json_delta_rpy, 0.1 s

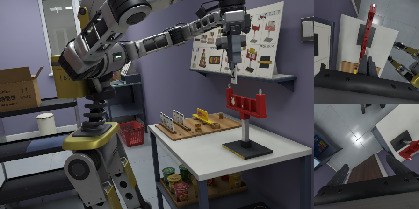R 516 -230 407, 0 0 -100, 0 100 0, 110. L 546 136 347, 3 -8 -100, -90 -44 1, 4. Base. Camera 433 -1058 465, -17 96 -20, 98 15 -11

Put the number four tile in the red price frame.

{"left": {"position": {"x": 4.1, "y": -3.1, "z": -11.0}, "grip": 0.00}}
